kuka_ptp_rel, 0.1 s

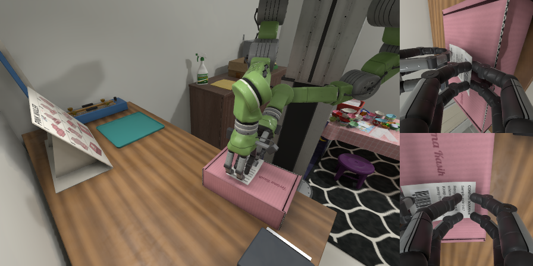R joints -19 26 54 13 36 -112 55, 625 -15 887, 0 0 -100, 100 1 0, 11, tips 19 -14 147, 18 14 147, -18 14 146, -18 -14 146. L joints -42 -40 75 58 -23 -67 74, 536 -16 889, 79 2 -62, -62 -2 -79, 0, tips 19 12 145, 18 0 140, -18 -1 141, -18 11 145. Torso joints 727. Base. Camera 1017 151 1287, -65 -54 -54, -63 77 -1

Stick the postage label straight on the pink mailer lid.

R: PTP_REL {A1 0.01, A2 -0.31, A3 0.13, A4 0.12, A5 -0.05, A6 0.10, A7 -0.06}
R: GRIP(11.0)
